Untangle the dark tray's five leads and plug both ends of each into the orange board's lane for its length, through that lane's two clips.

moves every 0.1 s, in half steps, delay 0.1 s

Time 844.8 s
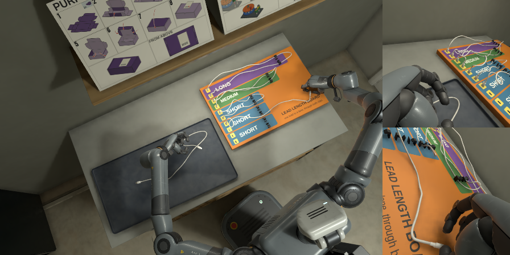C572 R634862419500600501410499544008t518529608i525564609m506544575r487540567e653754347 L478844343576564494507482402011t517473607i526435609m506456575r487460567e465797236

hold
Rt500504500i500495500
hold
Ri500495500
Rt500502500i500495500
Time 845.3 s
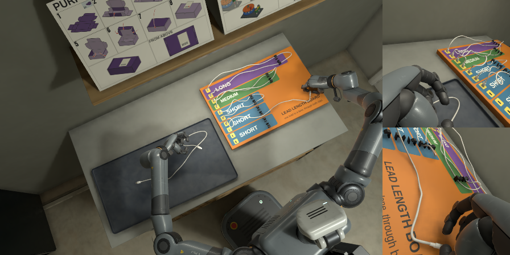C572 R634862419500600501410500544005t518531608i525561609m506544575r487540567e653754347 L478844343576564494508482402011t517473607i526435609m506456575r487460567e465797236

Rt500502500i500495500
Rt500503500i500495500
Rt500504500i500495500
Rt500504500i500496500
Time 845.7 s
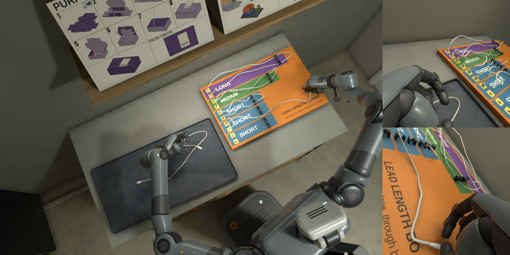C572 R634862419500600501410500544000t518534608i525554609m506544575r487540567e653754347 L478844343576564494508482402011t517473607i526435609m506456575r487460567e465797236

R500500500502502500500t500505500
Rt500504500
R502500500t500500499
Rt501504497i500495497m500500499r500500499
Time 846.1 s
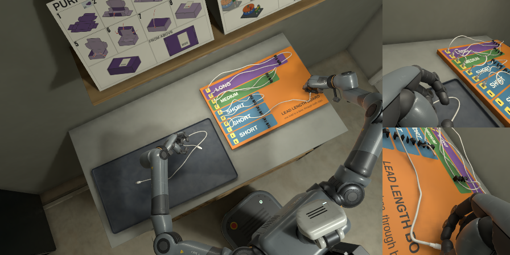C572 R634862419500600502410499544000t517539608i524551609m506544575r487540567e654754347 L478844343576564494508482402011t517473607i526435609m506456575r487460567e465797236

Rt500502498i500497498m500500497r500500497
Rt501508496i500493495
Rt501503498i500497498m500500497r500500497
Rt501502499i500498499m500500497r500500497
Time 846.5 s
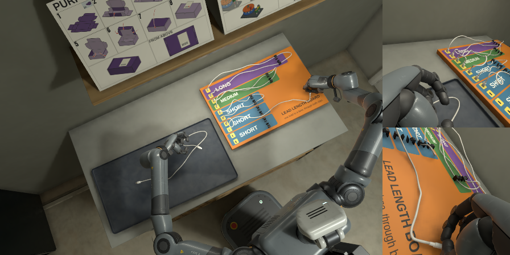C572 R634863419500600502410499545000t517539607i524550608m506544572r487540564e654754347 L478844343576564494508482402011t517473607i526435609m506456575r487460567e465797236

Rm500500497r500500497
Rt500501500i500499500m500500497r500501498
hold
Rt500501499i500499499
Rm500500501
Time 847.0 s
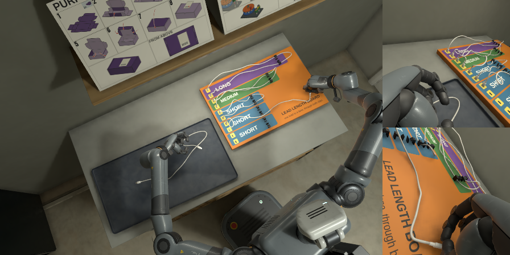C572 R634862419500600502410499545000t517539607i524550608m506544569r487541561e654754347 L478844343576564494508482402011t517473607i526435609m506456575r487460567e465797236

Rm500500501
hold
R500496500
R500478498t500499500i500503500m500500501r500500502
R499458498t500494501i501509501m500500504r500499504
R499442498t500491502i501513501m500500506r500499505
R500436498t501492501r500499504
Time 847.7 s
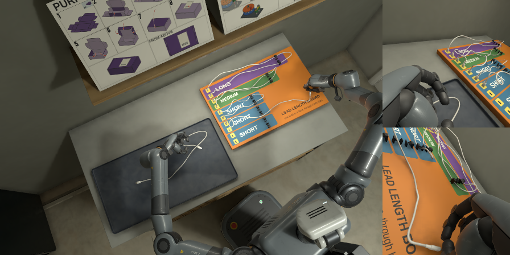C572 R634858419500600502411499545000t517537607i524553608m506544570r487541562e655751345 L478844343576564494507482402011t517473607i526435609m506456575r487460567e465797236

R500444500
R500458500
R502478500
R502494500498500500500
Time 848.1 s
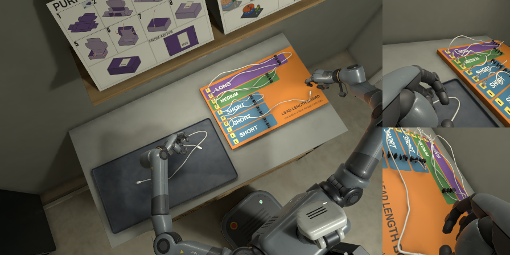C572 R634846419500600502410499545007t518530608i525563609m506544575r487540566e653743342 L478844343576564494507482402011t517473607i526435609m506456575r487460567e465797236

hold
hold
hold
R498500501
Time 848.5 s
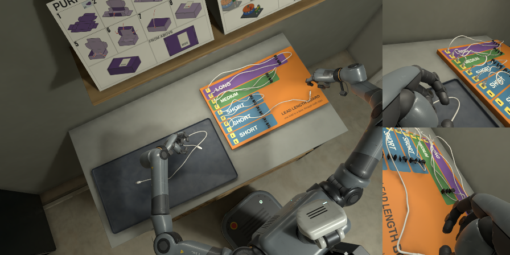C572 R634845419500600501410499545008t518529608i525564609m506544575r487540566e652742342 L478844343576564494508482402011t517473607i526435609m506456575r487460567e465797236

R497500505504500499500
R493502511511500498500
R490504518515500497500
R486506523517500496500
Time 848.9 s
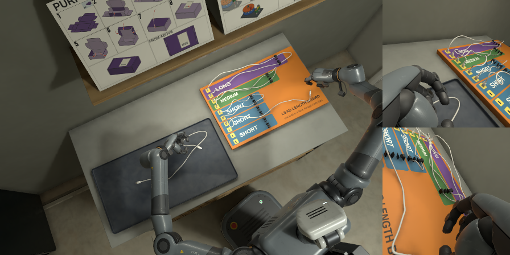C572 R633845420501600505410498544008t518529608i525564609m506544575r487540566e653742342 L478844343576564494508482402011t517473607i526435609m506456575r487460567e465797236

R483506529520502494500
R482504533525502491500
R478500534527502490500
R476498533526504488500
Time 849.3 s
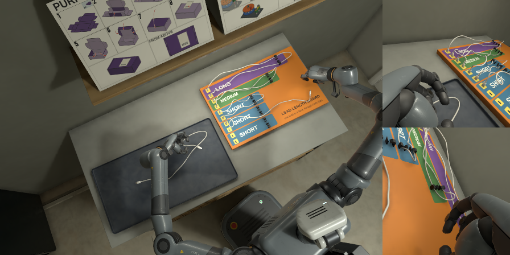C572 R630846428506597522411496545008t518529608i525564609m506544575r487540566e658745341 L478844343576564494508482402011t517473607i526435609m506456575r487460567e465797236

R474496531524504485500e528524494
R473492528523504481500e528526494
R472486524522504478500e530532495
R472482516516504477500e530538495
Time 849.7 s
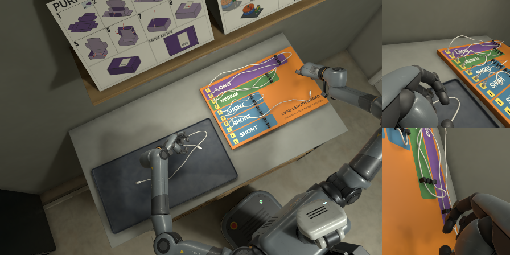C572 R625845435519590538412499547008t518529608i525564609m506544575r487540566e664750339 L478844343576564494508482402011t517473607i526435609m506456575r487460567e465797236

R472478506512502476500e528542494
R474476498506502475500e530550497
R480470497501504480500e530564497
R495470497495508488500e530580495
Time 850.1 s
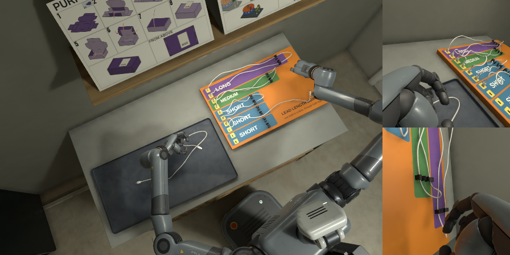C572 R620841437534583544413509549008t518529608i525564609m506544575r487540566e670759338 L478844343576564494507482402011t517473607i526435609m506456575r487460567e465797236

R508472500490512500500e529594492
R518476502486512509500e523598491
R525486498483510512500e511596490
R531494491482506516500e506596485
